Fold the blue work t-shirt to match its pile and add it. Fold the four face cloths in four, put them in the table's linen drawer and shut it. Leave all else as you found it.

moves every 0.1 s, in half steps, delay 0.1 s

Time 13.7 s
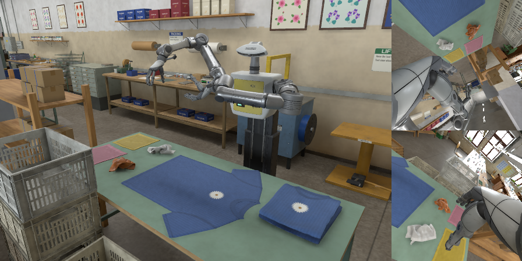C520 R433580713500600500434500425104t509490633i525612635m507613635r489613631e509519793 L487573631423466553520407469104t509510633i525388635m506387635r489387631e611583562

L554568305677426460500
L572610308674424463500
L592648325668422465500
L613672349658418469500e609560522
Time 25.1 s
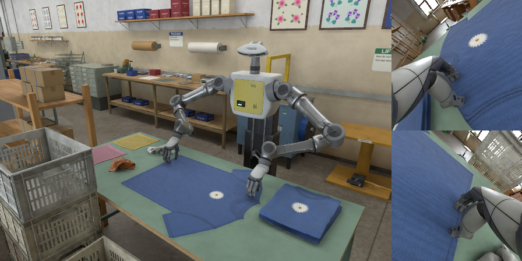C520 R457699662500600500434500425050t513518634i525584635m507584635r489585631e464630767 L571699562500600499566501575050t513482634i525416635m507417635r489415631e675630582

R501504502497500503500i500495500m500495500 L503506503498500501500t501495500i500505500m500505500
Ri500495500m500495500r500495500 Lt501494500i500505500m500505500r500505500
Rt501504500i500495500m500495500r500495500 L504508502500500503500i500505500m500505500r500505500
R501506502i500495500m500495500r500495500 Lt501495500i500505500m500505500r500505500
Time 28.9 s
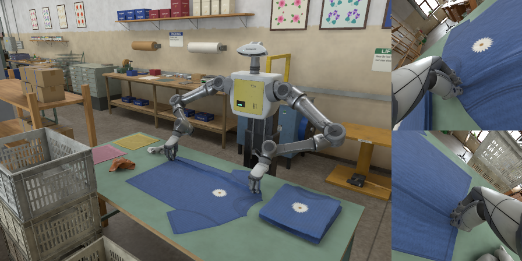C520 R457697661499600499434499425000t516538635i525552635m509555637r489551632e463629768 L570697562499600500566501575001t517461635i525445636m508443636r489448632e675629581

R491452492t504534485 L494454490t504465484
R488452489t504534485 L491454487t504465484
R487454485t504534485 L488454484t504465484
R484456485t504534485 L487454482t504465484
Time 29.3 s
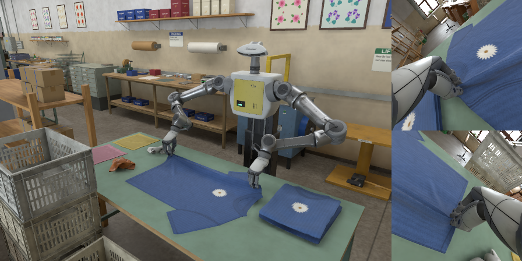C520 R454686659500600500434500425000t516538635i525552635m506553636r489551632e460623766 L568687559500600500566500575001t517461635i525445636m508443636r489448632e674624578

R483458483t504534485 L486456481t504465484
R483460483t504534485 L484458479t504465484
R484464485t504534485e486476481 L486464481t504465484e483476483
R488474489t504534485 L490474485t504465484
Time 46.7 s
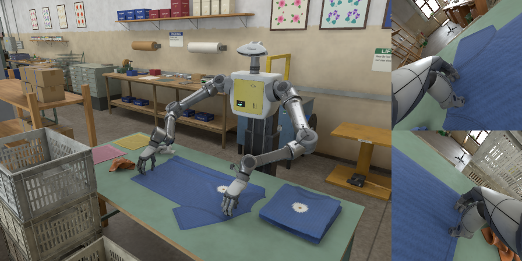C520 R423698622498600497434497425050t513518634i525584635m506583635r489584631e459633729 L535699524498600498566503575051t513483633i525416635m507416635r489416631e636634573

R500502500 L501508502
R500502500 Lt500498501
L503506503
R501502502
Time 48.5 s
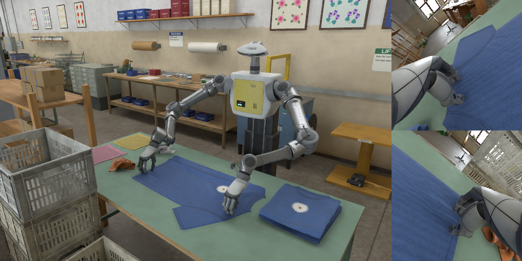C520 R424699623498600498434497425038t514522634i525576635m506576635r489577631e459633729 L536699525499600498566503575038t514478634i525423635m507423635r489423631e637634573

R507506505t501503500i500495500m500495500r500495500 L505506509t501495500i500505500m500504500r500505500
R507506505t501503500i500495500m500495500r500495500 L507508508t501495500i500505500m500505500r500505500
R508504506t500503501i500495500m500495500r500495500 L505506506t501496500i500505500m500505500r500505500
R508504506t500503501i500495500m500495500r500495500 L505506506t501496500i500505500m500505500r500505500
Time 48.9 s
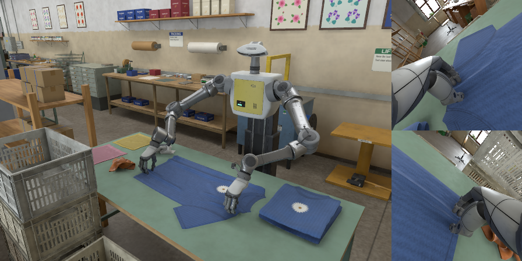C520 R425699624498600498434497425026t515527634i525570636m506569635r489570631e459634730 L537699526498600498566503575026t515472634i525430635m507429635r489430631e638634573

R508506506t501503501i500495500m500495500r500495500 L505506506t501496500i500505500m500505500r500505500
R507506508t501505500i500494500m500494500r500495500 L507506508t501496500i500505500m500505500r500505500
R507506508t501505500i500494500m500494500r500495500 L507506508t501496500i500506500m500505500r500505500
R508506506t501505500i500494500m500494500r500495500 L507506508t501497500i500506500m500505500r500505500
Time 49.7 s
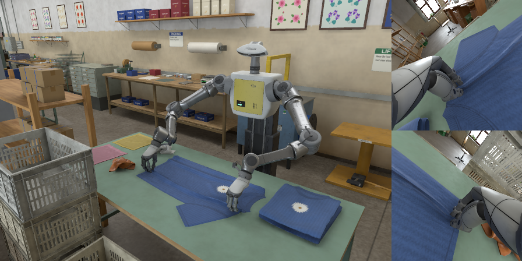C520 R426699626498600497434497425004t516537635i525557636m507557636r489557631e460634733 L539699528498600497566503575005t516462635i526442636m507441636r489443632e641635574

Rt501507499m500494499r500495500 Lt501494500m500506499r500505500
Rt501510497i498494498m499496498 Lt500498500i500504499m500504499
Rt503523492i496488495m499492496 L501506502t502486496i498509497m499505498
Rt504533486i495482492m499489494 Lt503474490i496515494m499508496
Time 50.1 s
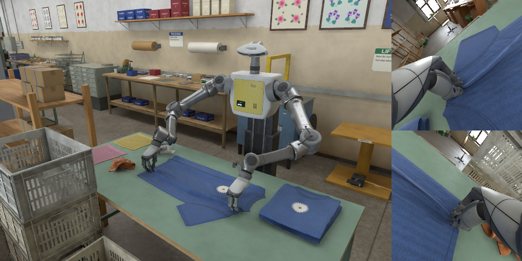C520 R426699626498600497434497425001t516537635i525554636m507555636r489552632e460634733 L539699528498600497566503575000t516461635i526445636m507445636r489448632e641635574

Rt504535485i495481491m499488494 Lt504466484i494520490m499511494
Rt504534485 Lt504466485i494519491
Rt504534485 Lt504467485
Rt504534485 Lt504467485
Rt504534485 Lt504467485
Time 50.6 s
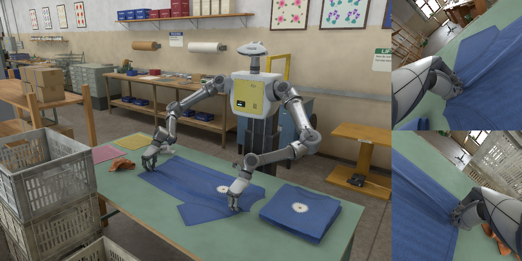C520 R426699626498600497434497425000t517539635i526553635m507555636r489551631e460634733 L539699528498600497566503575000t517460635i525446636m507446635r489449632e641635574

Rt504534485m499487494 L503502503t504467485
R501502504502500499500t504534484 L503500503503500500500t504467485
R504496507503500497500t504534484 L504494505504500499500t504467485
R506488510505502496500t504535484 L508484506505498496500t504467485
R510478515t504534485i494481491 L512474511t504467485
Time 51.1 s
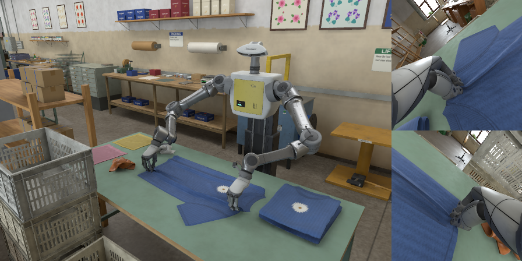C520 R427698626499600499434498425000t517540635i526553635m508555637r489551631e459633733 L539698528499600499566501575000t517459635i525446636m507446635r489449632e641634574

R514468519502500499500t504534485 L516466515t504467485
R517462525t504534485 L523464520t504467485
R519460528t504534485 L525460523t504467485
R522460529t504534485 L528460526t504467485
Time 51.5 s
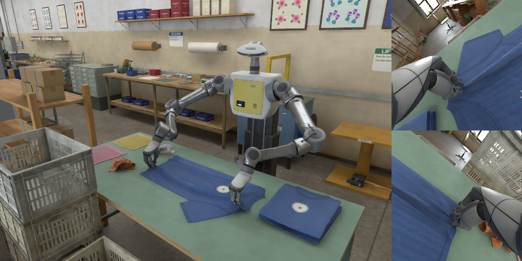C520 R429692630500600500434500425000t517540635i525553636m508555637r489551631e458630737 L542692531500600500566500575000t517459635i525446636m507446635r489449632e645631572

R525462529t504534485 L526460527t504467485
R525462529502500499500t504534485 L526462527t504467485
R525462529t504534485 L525462529t504467485
R525460529t504534485 L525460529t504467485
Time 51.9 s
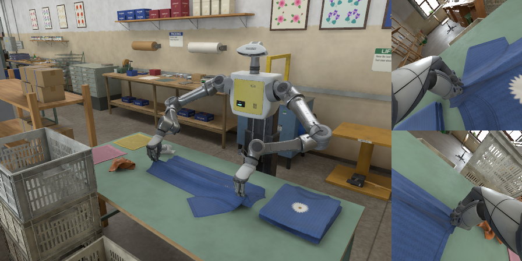C520 R434684636500600500434500425000t517540635i525554636m508555637r489551631e456627744 L548684537500600500566500576000t517459635i525446636m507446635r489449632e652628572

R525460529t504534485 L525460529t504467485e524474495
R525460529t504534485 L525462529t504467485
R525460529t504534485e493472522 L526462527t504467485
R525462529t504534485e493472519 L525462529t504467485
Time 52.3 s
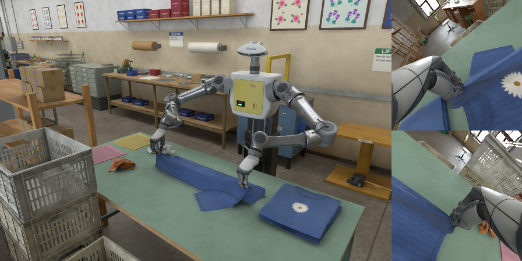C520 R438677641500600500434500425000t517540635i525554636m508555637r489551631e455622750 L552677542500600500566501575000t517459635i525446636m507446635r489449632e658623571

R524460527t504534485e494472521 L524460527t504467485
R524460527t504534485 L524460527t504467485
R524460527t504534484 L525460526t504467485
R525460529t504534484 L526460527t504467485
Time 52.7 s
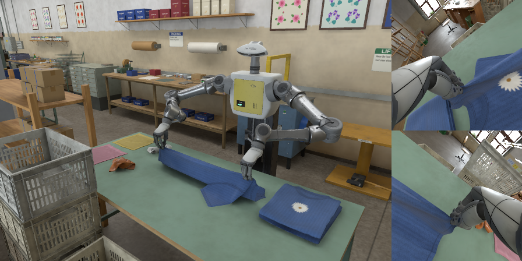C520 R444669647500600500434500425000t517540635i525554636m508555637r489551631e454617755 L557668548500600500566500575000t517459635i525446636m507446635r489449632e663618571

R525460529t504534484 L524460527t504467485
R524460527t504534484 L524458527t504467485
R524460527t504534485 L524460527t504467485
R525458526t504534485 L524460527t504467485
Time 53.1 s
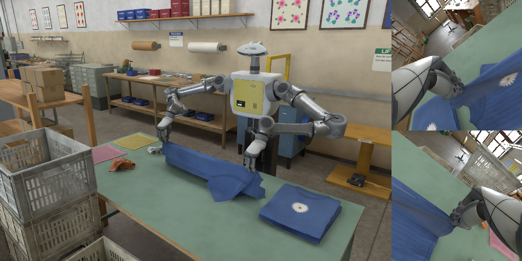C520 R449661652500600500434500425000t517540635i525554636m508555637r489551631e454611760 L562660553500600500566500575000t517459635i525446636m507446635r489449632e668613572

R524460527t504534484 L524460527t504467485
R524460527t504534484 L524460527t504467485
R524458527t504534484 L524458527t504467485
R522460526t504534484 L524458524t504467485
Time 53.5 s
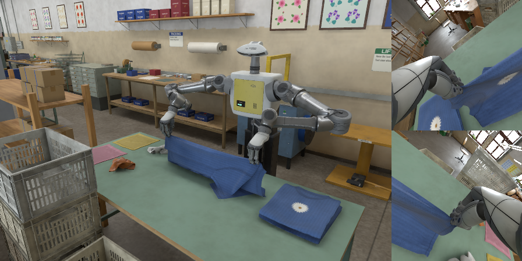C520 R453653658500600500434500425000t517540635i525554636m508555637r489551631e454605765 L567652558500600500566500575000t517459635i525446636m507446635r489449632e673608572

R521462524t504534484 L522462523t504467485
R518468521t504534485 L520468520t504467485
R516474518t504534485 L514474517t504467485e510472499
R510480512t504534484 L510480512t504467485
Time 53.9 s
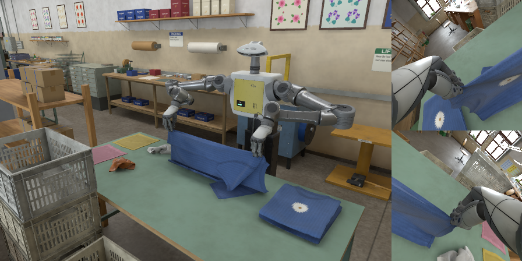C520 R457646662500600500434500425000t517540635i525554636m508555637r489551631e454599769 L571645563500600500566500575000t517459635i525446636m507446635r489449632e677601573

R505486509t504534484 L508486509t504467485
R504492505t504534484 L505492506t504467485
Rt504534484 Lt504467485
Rt504534484 Lt504467485
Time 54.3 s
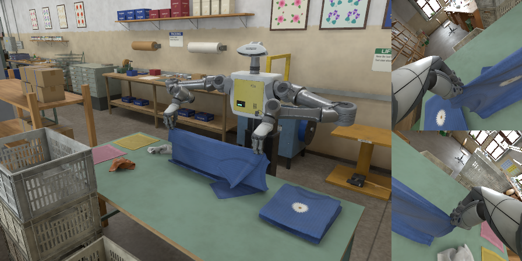C520 R458643663500600500434501425000t517540635i525554636m508555637r489551631e454597770 L572643564500600500566500575000t517459635i525446636m507446635r489449632e678598573

R501498502t504534484 L501498502t504467485
Rt504534485 Lt504467485
Rt504534485 Lt504467485
Rt504534484 Lt504467485
Rt504534484 Lt504467485
Rt504534484 Lt504467485
Rt504534484 Lt504467485
Rt504534484 Lt504467485
Rt504534484 Lt504467485
Rt504534484 Lt504467485
Rt504534484 Lt504467485
Rt504534485 Lt504467485
Rt504534485 Lt504467485
Rt504534484 Lt504467485
Rt504534484 Lt504467485
Rt504534484 Lt504467485
Rt504534484 Lt504467485
Rt504534484 Lt504467485
Rt504534484 Lt504467485
R501500502t504534484 L501500502t504467485
R500502503t504534484 L500504500502500499500t504467485
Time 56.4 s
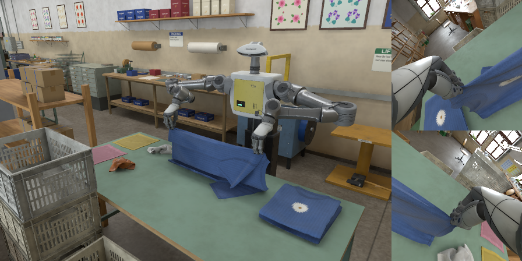C520 R458643663500600500434501425000t517540635i525554636m508555637r489551631e454597770 L572643564500600500566500575000t517459635i525446636m507446635r489449632e678598573

R497508500502500499500t504534484e498500494 L497510497t504467485
R495514497503500497500t504534484 L495514494503500497500t504467485
R491520489505500496500t504534485 L492520491505500496500t504467485
R487522488505500496500t504534485 L490524485506500495500t504467485
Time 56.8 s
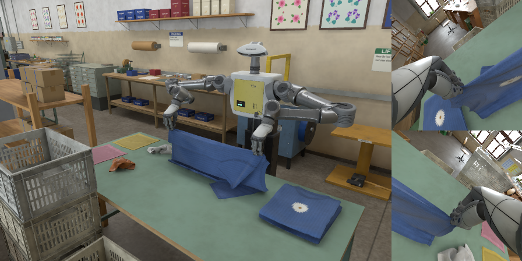C520 R458645663501600502434502425000t517540635i525554636m508555637r489551631e454597769 L571645564501600501566498575000t517459635i525446636m507446635r489449632e677599572

R481524482506500495500t504534484 L482524479508502493500t504467485
R478522474508500493500t504534484 L476522473508500493500t504467485
R472518468509500492500t504534484 L472520468509500492500t504467485
R471516467511500491500t504534484 L471518467509500492500t504467485
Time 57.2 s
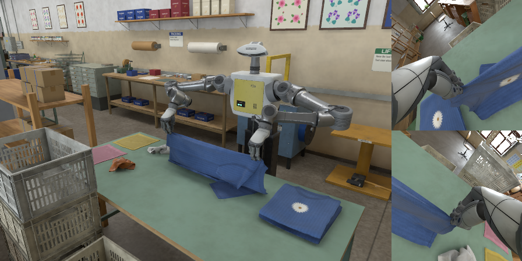C520 R454650659505600506434508425000t517540635i525554636m508555637r489551631e453601764 L568650560506600507566491575000t517459635i525446636m507446635r489449632e671603570

R471518467511500491500t504534485 L472518468509500492500t504468485
R474520470511500491500t504534485 L475520471511500491500t504468485
R476526473511500491500t504534484 L476524473511500491500t504467485
R479530476512500490500t504534484 L478530474512500490500t504467485
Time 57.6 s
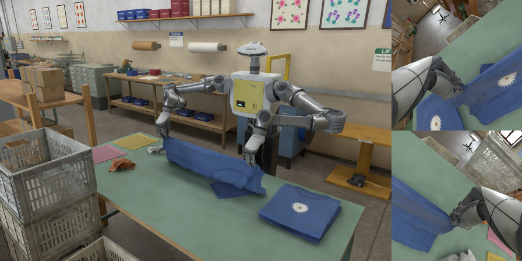C520 R448654652512598514435519426000t517540635i525554636m508555637r489551631e451604754 L562655553512598514565481574000t517459635i525446636m507446635r489449632e662605567

R480534477512500490500t504534484 L480534477512500490500t504468485
R479536479513500491500t504534485 L480538477512500490500t504468485
R482538479512500492500t504534485 L483540480512500490500t504468485
R483538480511500491500t504534484 L484538482511500491500t504468485
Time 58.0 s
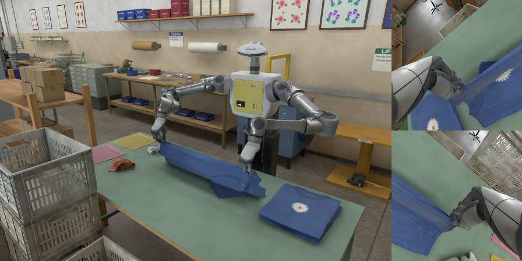C520 R444662648520595523437531428000t517540635i525554636m508555637r489551631e450607744 L557662548520595523563469571000t517459635i525446636m507446635r489449632e653609565

R486540483509500492500t504534484 L486540483509500492500t504468485
R485542486509500492500t504534484 L487542485506500492500t504468485
R488542486508500493500t504534484 L487540485506500492500t504468485
R487538485506500495500t504534484 L487538485506500495500t504468485
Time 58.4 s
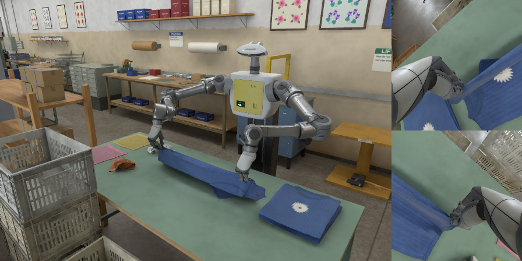C520 R441670644526592530439540431000t517540635i525554636m508555637r489551631e450611736 L554671544526592530561460569000t517459635i525446636m507446635r489449632e645612565

R483534480505500496500t504534484 L484534482505500496500t504468485
R480528477503500497500t504534484 L480528477505500496500t504468485
R476524473503500497500t504534484 L476524473t504468485
R474522470t504534484 L474522470502500499500t504468485
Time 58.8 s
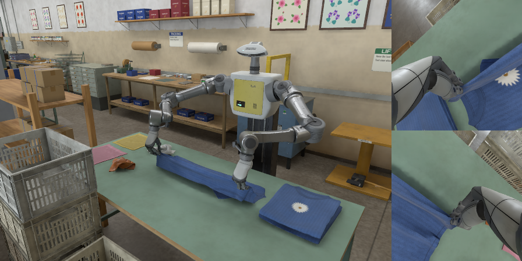C520 R438677640530589534441545433000t517540635i525554636m508555637r489551631e451615728 L551677541529589534559455567000t517459635i525446636m507446635r489449632e637616565

R474520470503500500500t504534484 L474522470t504468485
R475522471t504534484 L475522471500500500500t504468485
R476524473t504534484 L476524473t504468485
R476526473t504534484 L476526473t504468485
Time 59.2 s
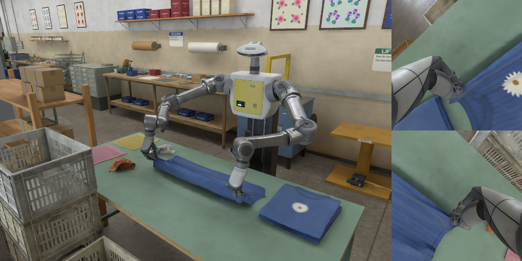C520 R432683633531588536442547434000t517540635i525554636m508555637r489551631e453617719 L545683534531588536559453566000t517459635i525446636m507446635r489449632e628618566

R476528476t504534484 L479528476t504468485
R480530477t504534484 L479530479t504468485
R483530480t504534484 L481530482499500498500t504468485
R484530482t504534484 L484530482t504468485
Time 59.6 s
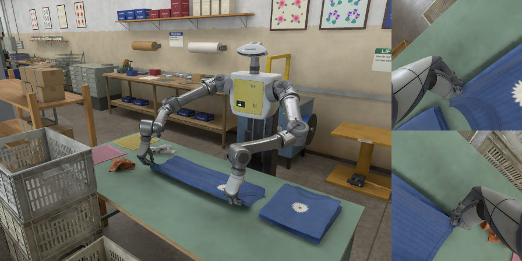C520 R427688628531588536442547434000t517540635i525554636m508555637r489551631e456619710 L541688529531588536559453566000t517459635i525446636m507446635r489449632e619620567

R487526488t504534484 L488526486t504468485
R492522491t504534484 L492522491498500501500t504468485
R496514493t504534484 L495514494t504468485
R497508497t504534484 L497508497t504468485
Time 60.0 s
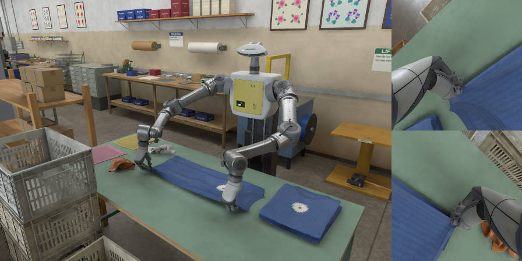C520 R424695624531588536442547434000t517540635i525554636m508555637r489551631e459621704 L537695525531588536558452566000t517459635i525446636m507446635r489449632e612622569

R500504500t504534484 L500504500t504468485
Rt504534484 Lt504468485
Rt504534484 Lt504468485
Rt504534484 Lt504468485
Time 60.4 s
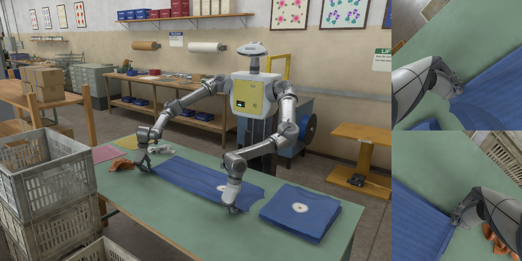C520 R423697624531588536442547434000t517540635i525554636m508555637r489551631e459622702 L537697525531588536558453566000t517459635i525446636m507446635r489449632e610622570

Rt504534484 Lt504468485
Rt504534484 Lt504468485
Rt504534484 Lt504468485
Rt504534484 Lt504468485
Rt504534484 Lt504468485
Rt504534484 Lt504468485
Rt504534484 Lt504468485
Rt504534484 Lt504468485
Rt504534484 Lt504468485
Rt504534484 Lt504468485
Rt504534484 Lt504468485
Rt504534484 Lt504468485
Rt504534484 Lt504468485
Rt504534484 Lt504468485
R503496500t503530487i496484493m498490494r500503500 L501496502t503472488i496516493m499507496r500497500
R502496499t500509495i500502499m499506497r500512501 L500496500t500492496i499498499m500492500r500489501
R502494496499500498500t497485500i501524502m500523500r500524502 L499494498t497516500i502481501m500480501r500477501
R500492494t496477500i501527500m499523500r500524500 L497492497t496525500i504473499m500476501r500475500
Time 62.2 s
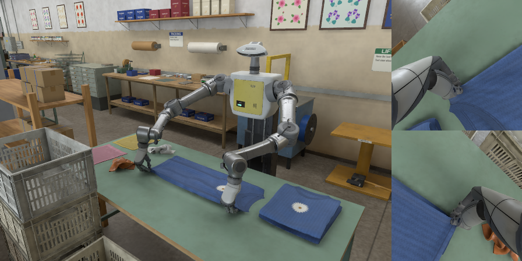C520 R423697624531588536441547434000t517541635i525555636m508557636r489556632e460622702 L537697524531588536558453566000t517458634i521443636m506445635r489445632e610622570

R499490493t496475500i499524499m498516499 L496488495497500500500t496526500i502472499m500483499
R498488494t498488499i499511498m499510498r500509499 L495488497t498512500i500488499m500488499r500490499
R496488495m500505499r500507499e504488478 L496488495498500501500t500503500r500494499
R496488495498500501500 L496488495498500501500t500499500
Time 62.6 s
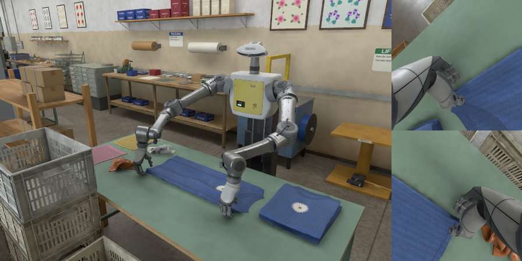C520 R423696622531588535442547434046t513519634i525582636m506579635r489579632e460621700 L535695523531588535558453566047t513482634i525415635m506422635r489421632e609621570

R496490495497500503500t500501500r500502500 L495488494497500503500r500498500
R496488495497500503500 L496488495497500503500e487490501
R496488495497500503500 L497490497497500503500
L499492498
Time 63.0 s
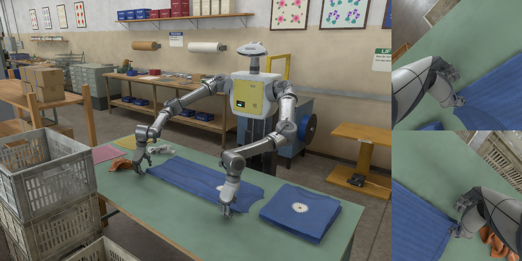C520 R421694620530589534441545433050t513518634i525584635m507583635r489584631e460619699 L534693522530589534559455567050t513482634i525416635m506416635r489416631e608620570

R500492500497500503500i500499500 L500492500497500503500
R500486500495500504500 L500484500495500504500
R501472502491500508500 L501474502491500508500
R503458503486500512500 L501458504486500512500
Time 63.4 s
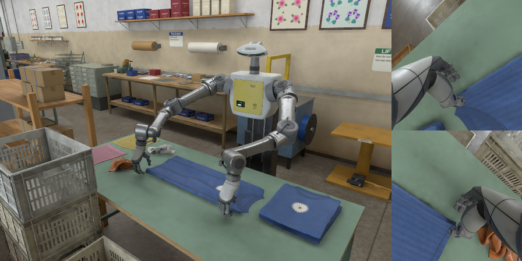C520 R420692620528590532441543432049t513518634i525584635m507583635r489584631e459619700 L533692521528591532560457568050t513482634i525416635m506416635r489416631e609619569

R507452508483500514500 L507450508483500514500
R510452512483500514500 L512450511485500516500
R514454517482500513500 L516454515485500516500
R521456524482500513500 L520458523485500516500
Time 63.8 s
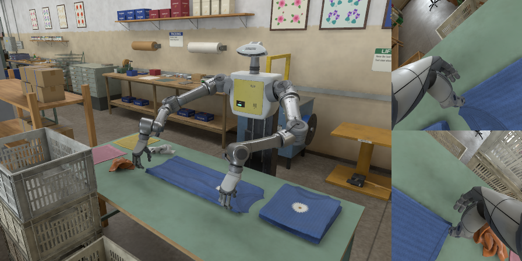C520 R421683620519596522437529428049t513518634i525583635m507583635r489584631e455618712 L534683521520596521563471572050t513482634i525416635m506416635r489416631e621618566

R528458532485500513500 L528460532485500513500
R533460538485500513500 L534462539485500513500e568496499
R531468536487500509500 L531468536489500512500
R525480529490500506500 L524480527494500508500
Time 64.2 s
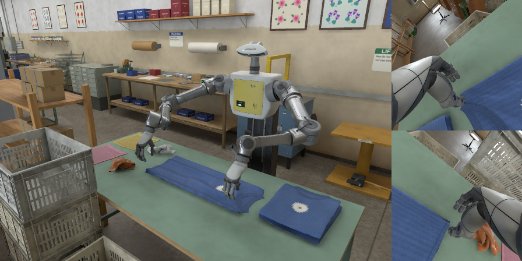C520 R425675625509599511435514426049t513518634i525583635m507583635r489584631e452617727 L538675526510599510565486575050t513482634i525416635m506416635r489416631e636618566

R514490517 L513490515495500504500
L505496506498500501500
hold
hold
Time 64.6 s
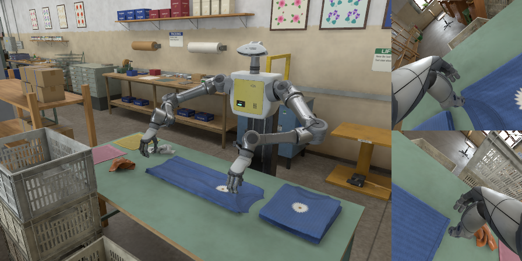C520 R428672629506600506434509425049t513518634i525583635m507583635r489584631e452618734 L541672530505600506566492575050t513482634i525416635m506416635r489416631e643618566

L503498503
hold
B500501499
B500507490
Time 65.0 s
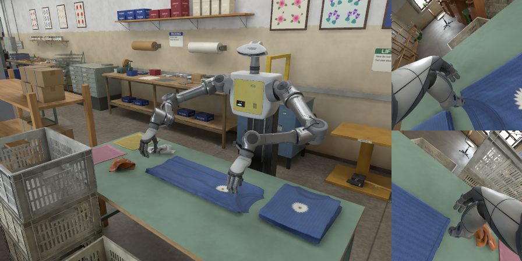C520 R428672629507600506435509425049t513518634i525583635m507583635r489584631e452618734 L541672530505600506566492575050t513482634i525416635m506416635r489416631e643618566

B502518473
B504531454
L506500497 B505540441
B505543437
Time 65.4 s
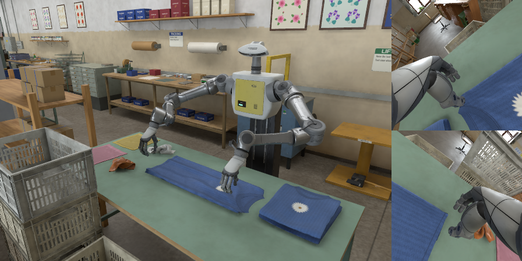C520 R427672637507600506429509430049t513518634i525583635m507583635r489584631e458617739 L532672530506600506571492570050t513482634i525416635m506416635r489416631e637618559

B505541440
B504535450
B502523465
hold
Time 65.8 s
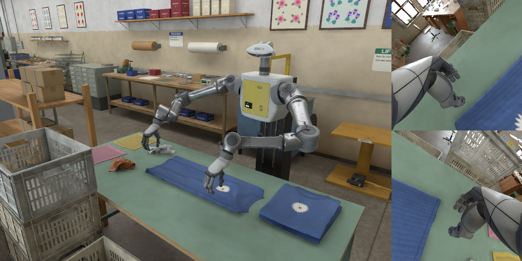C520 R428672653508600505419509442049t513518634i525583635m507583635r489584631e476618750 L515672531507600505581492557050t513482634i525416635m506416635r489416631e622618543

hold
hold
hold
hold
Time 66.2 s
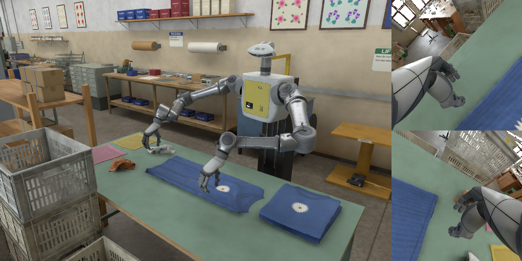C520 R428672657508600504417509445049t513518634i525583635m507583635r489584631e479618752 L511672532507600505583492555050t513482634i525416635m506416635r489416631e619618541

hold
R502496497
R501494488498494506500
R500488471497486512500
